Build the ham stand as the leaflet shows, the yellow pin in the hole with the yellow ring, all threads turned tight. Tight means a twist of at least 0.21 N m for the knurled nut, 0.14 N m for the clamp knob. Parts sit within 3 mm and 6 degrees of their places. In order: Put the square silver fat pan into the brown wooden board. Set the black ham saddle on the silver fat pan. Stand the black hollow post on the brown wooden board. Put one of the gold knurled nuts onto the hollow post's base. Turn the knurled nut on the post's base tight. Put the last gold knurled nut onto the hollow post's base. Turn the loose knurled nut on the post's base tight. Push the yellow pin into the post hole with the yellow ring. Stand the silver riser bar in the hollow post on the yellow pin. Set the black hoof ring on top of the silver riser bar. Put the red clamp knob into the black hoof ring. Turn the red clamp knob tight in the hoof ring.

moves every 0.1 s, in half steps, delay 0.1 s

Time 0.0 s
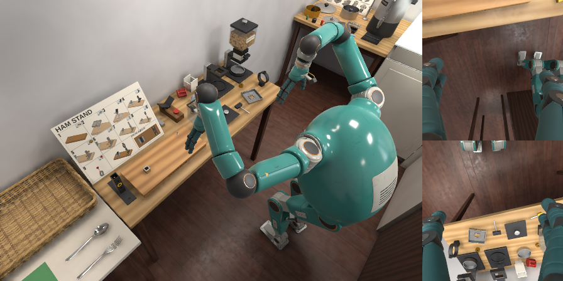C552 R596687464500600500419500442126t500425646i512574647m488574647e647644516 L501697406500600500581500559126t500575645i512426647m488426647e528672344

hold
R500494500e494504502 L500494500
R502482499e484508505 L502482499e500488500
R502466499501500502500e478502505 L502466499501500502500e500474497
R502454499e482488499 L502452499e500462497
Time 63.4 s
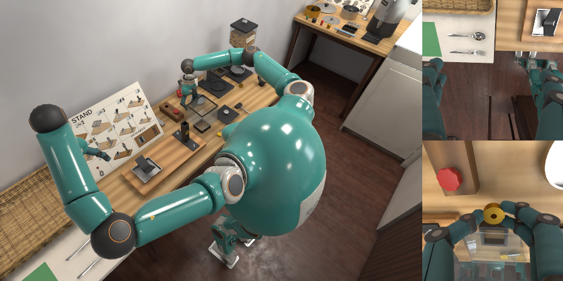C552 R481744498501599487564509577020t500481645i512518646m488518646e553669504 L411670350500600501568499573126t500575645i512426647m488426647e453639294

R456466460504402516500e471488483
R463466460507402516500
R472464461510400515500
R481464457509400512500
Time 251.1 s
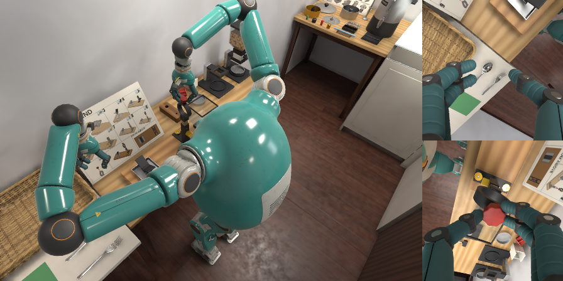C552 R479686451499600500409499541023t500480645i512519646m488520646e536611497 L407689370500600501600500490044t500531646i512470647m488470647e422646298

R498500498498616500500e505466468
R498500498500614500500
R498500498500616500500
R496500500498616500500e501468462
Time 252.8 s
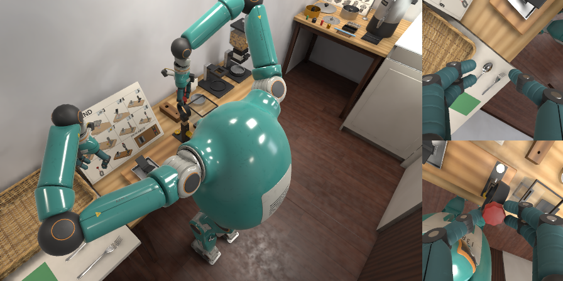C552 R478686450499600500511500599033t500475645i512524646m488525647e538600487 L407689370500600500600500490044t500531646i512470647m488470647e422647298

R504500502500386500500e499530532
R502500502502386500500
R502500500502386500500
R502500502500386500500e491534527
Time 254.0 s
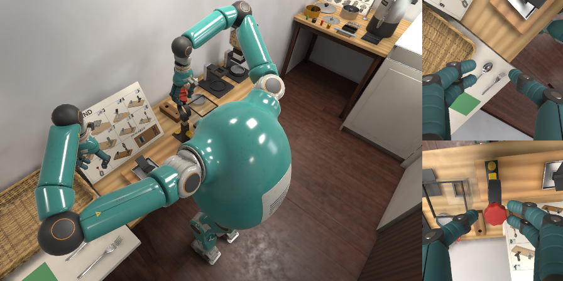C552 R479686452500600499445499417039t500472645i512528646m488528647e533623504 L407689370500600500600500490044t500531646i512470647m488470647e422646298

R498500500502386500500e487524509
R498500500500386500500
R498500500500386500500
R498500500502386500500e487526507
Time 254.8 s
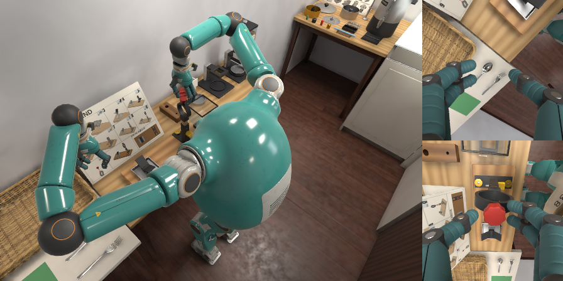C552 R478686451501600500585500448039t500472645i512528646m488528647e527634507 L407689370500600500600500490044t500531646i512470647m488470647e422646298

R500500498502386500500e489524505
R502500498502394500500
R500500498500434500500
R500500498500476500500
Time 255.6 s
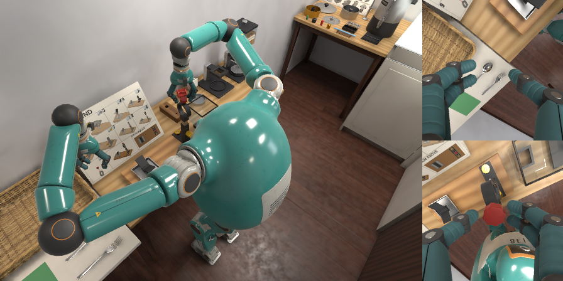C552 R478686451500600501593500538039t500472645i512527646m488527647e524640507 L407689370500600500600500490044t500531646i512470647m488470647e422647298

R500500500500502500500i500495500m500495500
Rt500505500i500496500m500495500
Rt500505500i500496500m500495500
R500500500500502500500t500505500i500496500m500495500
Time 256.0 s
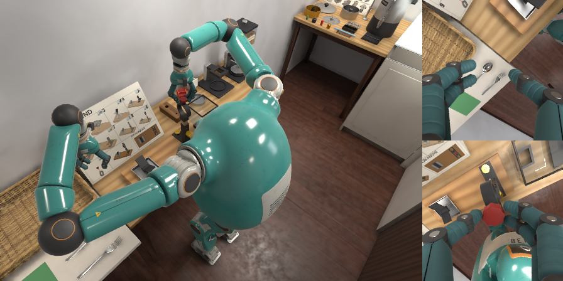C552 R478686451500600501593500537027t500478645i512522646m488521647e524640507 L407689370500600500600500490044t500531646i512470647m488470647e422647298

Rt500499500i500496500m500499499
Ri500495500m500500499
R500502500500508500500t500511496i500494498m500491497
R500502502500544500500t500523491i500488495m500483494
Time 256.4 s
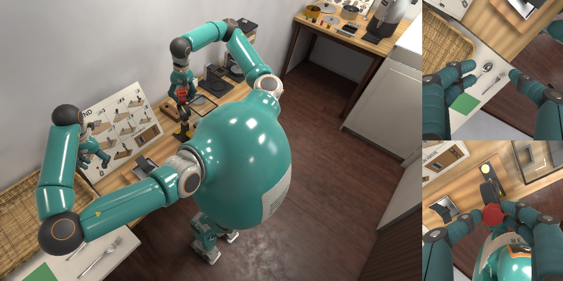C552 R478686451500600501593500536026t500477646i512518647m488521646e524640507 L407689370500600500600500490044t500531646i512470647m488470647e422647298

R500500502498582500500t500524490i500487494m500482494e514476499
R500500502498600500500t500520492i500487495m500484495
R500500504500606500500m500483494
R500500504500606500500t500520492i500486495m500482494e514472495
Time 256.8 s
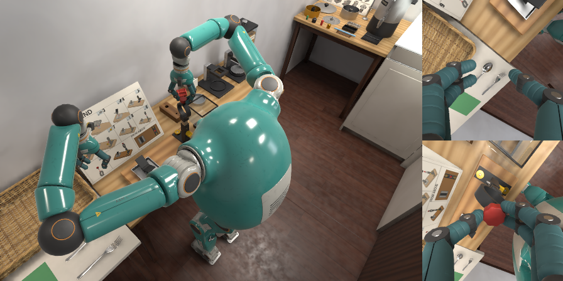C552 R478686451500600500597500476022t500481645i512518646m488520646e526636507 L407689370500600500600500490044t500531646i512470647m488470647e422647298

R502500502498606500500t500520491
R502500502498608500500t500521491
R502500502498608500500i500485494m500481493e516472495
R502500502500608500500t500522490
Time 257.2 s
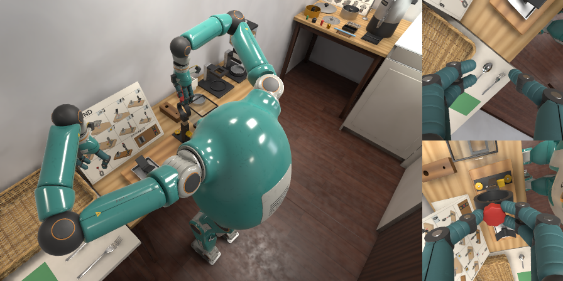C552 R478686452500600499550499414022t500481645i512518646m488520646e529631506 L407689370500600500600500490044t500531646i512470647m488470647e422646298

R502500500500608498500i500484494m500480493
R502500500498608498500t500523490e513472491
R502500500498606500500
R504500498500608500500t500524489i500483494m500479492
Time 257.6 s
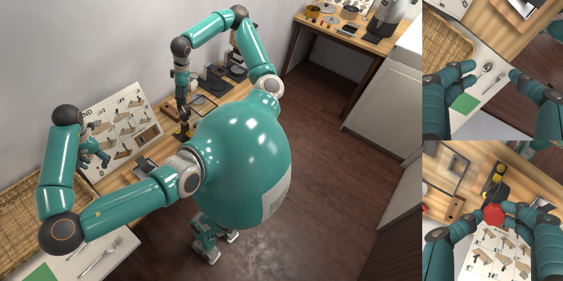C552 R478686452500600499473499404022t500481645i512518646m488520646e532625504 L407689370500600500600500490044t500531646i512470647m488470647e422647298

R504500498500608500500e513470487
R502500498498608500500i500482493m500478491
R502500498498608500500t500525488
R500500498498608498500m500477491e511470485
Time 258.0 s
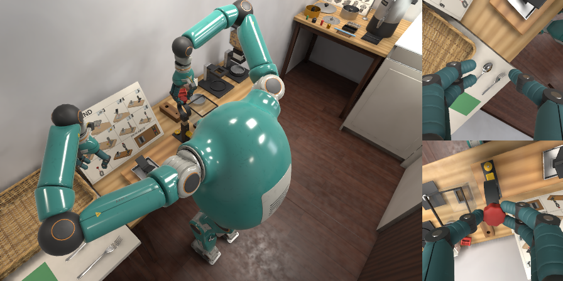C552 R479686451499600499412499453022t500481645i512518646m488520646e534619502 L407689370500600500600500490044t500531646i512470647m488470647e422647298

R500500498500608500500t500526488i500481493
R500500496500606500500
R500500496498600500500e506472482
R500500498498564500500
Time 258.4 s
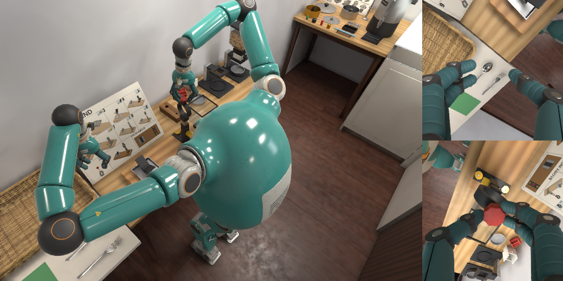C552 R479686451499600499405499530021t500481645i512518646m488520646e536613498 L407689370500600500600500490044t500531646i512470647m488470647e422646298

R500500500500522500500
hold
hold
R502500502500492500500
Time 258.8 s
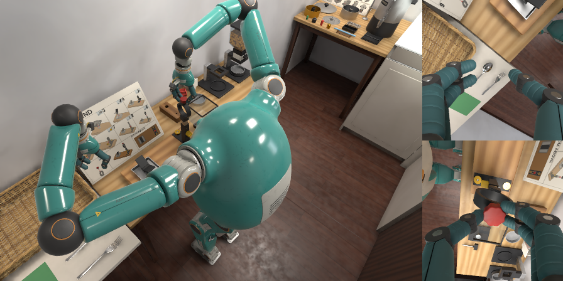C552 R479686450498600500412499547021t500481645i512518646m488520646e537610496 L407689370500600500600500490044t500531646i512470647m488470647e422646298

R502500502500484500500
hold
R500500500
hold
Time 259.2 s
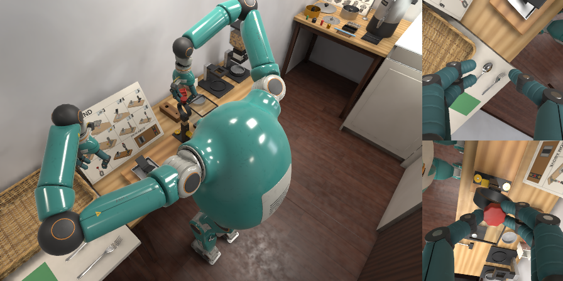C552 R479686451498600499409499541021t500481645i512518646m488520646e537611497 L407689370500600500600500490044t500531646i512470647m488470647e422646298

hold
Rt500513495i500490497m500488496
Rt500499500i500499500m500499500
Rt500499500i500501500m500501500
Rt500498500i500503500m500503500
Rt500498500i500504500m500504500
Rt500492500i500508500m500508500
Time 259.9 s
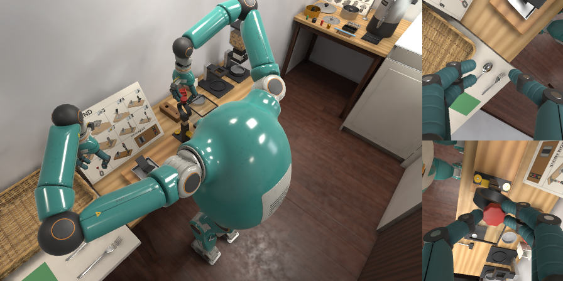C552 R479686451498600499409499541026t500478645i512520647m488522647e537611497 L407689370500600500600500490044t500531646i512470647m488470647e422646298

Rt500492500i500508500m500506500
Ri500505500
Rt500498500
hold
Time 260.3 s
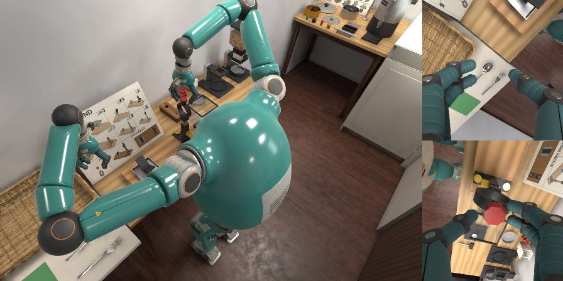C552 R479686451498600500409499541041t500471645i512528647m488529647e537611497 L407689370500600500600500490044t500531646i512470647m488470647e422646298

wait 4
R500492500t500496500i500505500m500504500
R500480500
R504454500500498500500
R516434505
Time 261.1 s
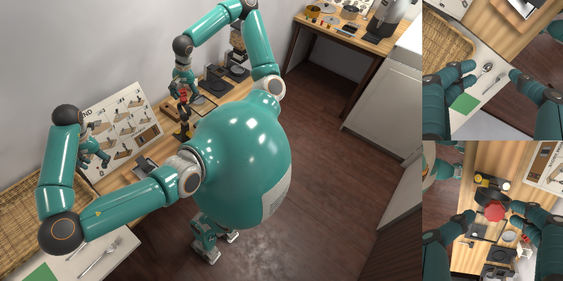C552 R479683451499600499409499541048t500467645i512532647m488532647e537611497 L407689370500600500600500490044t500531646i512470647m488470647e422646298

R550436521t500499500e566482502
R585452534
R601470539
R595482539
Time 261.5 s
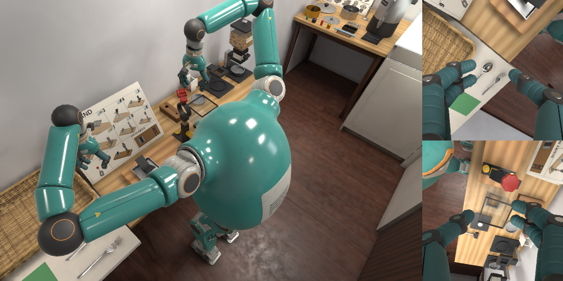C552 R492670456498600499408499540050t500466645i512533647m488533647e551608498 L407689370500600501600500490044t500531646i512470647m488470647e422647298

R575492531
R552494521
R527496513
hold
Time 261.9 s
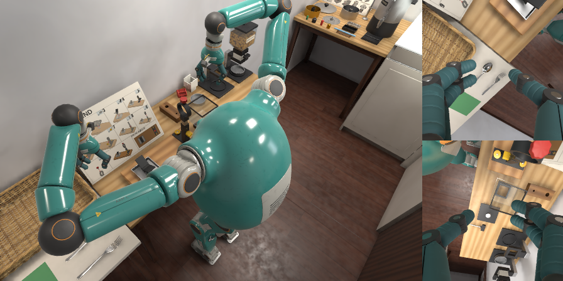C552 R507668462498600499408498540050t500466645i512533647m488533647e570613502 L407689370500600501600500490044t500531646i512470647m488470647e422647298

hold
hold
hold
hold
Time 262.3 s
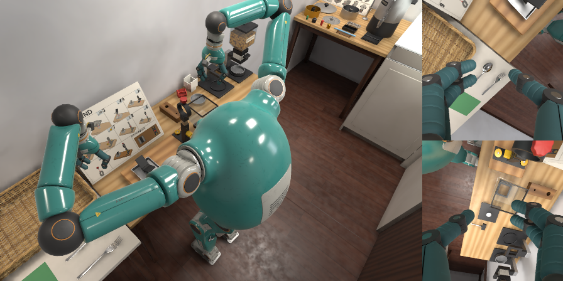C552 R507668462499600499408499540050t500466645i512533647m488533647e571613502 L407689370500600500600500490044t500531646i512470647m488470647e422647298

hold
hold
hold
hold
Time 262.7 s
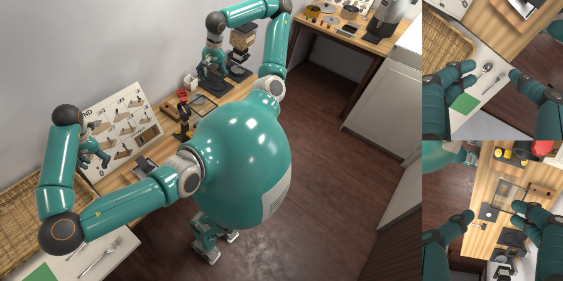C552 R507668462499600499408499540050t500466645i512533647m488533647e571613502 L407689370500600500600500490044t500531646i512470647m488470647e422647298

hold
hold
hold
hold
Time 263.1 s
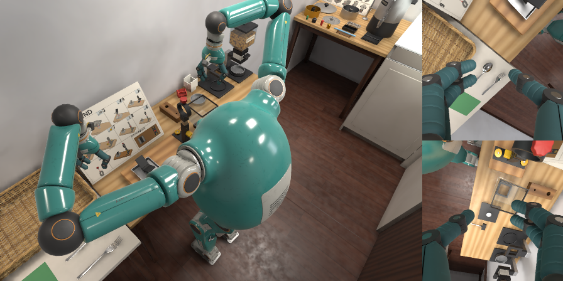C552 R507668462499600499408499540050t500466645i512533647m488533647e571613502 L407689370500600500600500490044t500531646i512470647m488470647e422647298

done
